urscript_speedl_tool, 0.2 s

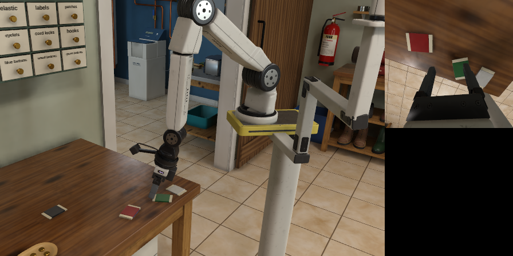R -88 570 932, -30 95 4, 12 0 99, 55. Camera 1401, 2 37 93, 100 -5 0

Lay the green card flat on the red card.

speedl(in_tool([-0.080, 0.084, 0.002, 0.07, 0.01, -0.21]), a=5)
rq_move(49)
